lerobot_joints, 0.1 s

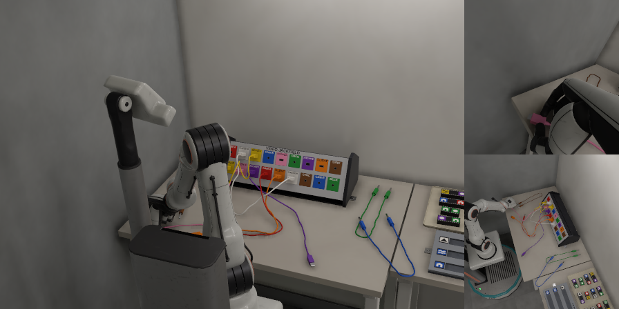R joints -46 4 138 105 14 -88, 342 428 -3, -23 34 -91, 83 56 0, 5, tips 26 47 153, 25 85 155, 9 62 91, -14 58 81, -31 58 73. Torso joints 363. Base. Camera -967 -510 1178, 79 36 -50, 38 -92 -7
{"j1.pos": -46.0, "j2.pos": 3.6, "j3.pos": 138.0, "j4.pos": 105.0, "j5.pos": 13.7, "j6.pos": -88.1, "grip.pos": 3, "thumb_x.pos": 25.6, "thumb_y.pos": 47.4, "thumb_z.pos": 153.1, "index_x.pos": 25.5, "index_y.pos": 84.6, "index_z.pos": 155.2, "middle_x.pos": 8.8, "middle_y.pos": 61.8, "middle_z.pos": 91.1, "ring_x.pos": -14.3, "ring_y.pos": 58.4, "ring_z.pos": 80.9, "little_x.pos": -30.6, "little_y.pos": 58.4, "little_z.pos": 73.3, "t1.pos": 362.9, "forward.pos": 0.0, "left.pos": 0.0, "turn_left.pos": 0.0}

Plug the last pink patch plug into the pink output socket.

{"j1.pos": -46.1, "j2.pos": 3.5, "j3.pos": 138.0, "j4.pos": 104.4, "j5.pos": 13.7, "j6.pos": -87.5, "grip.pos": 0, "thumb_x.pos": 25.6, "thumb_y.pos": 59.4, "thumb_z.pos": 149.1, "index_x.pos": 27.5, "index_y.pos": 73.1, "index_z.pos": 150.2, "middle_x.pos": 8.8, "middle_y.pos": 63.5, "middle_z.pos": 89.5, "ring_x.pos": -14.4, "ring_y.pos": 59.6, "ring_z.pos": 79.7, "little_x.pos": -30.5, "little_y.pos": 59.2, "little_z.pos": 72.8, "t1.pos": 362.7, "forward.pos": 0.0, "left.pos": 0.1, "turn_left.pos": 0.0}
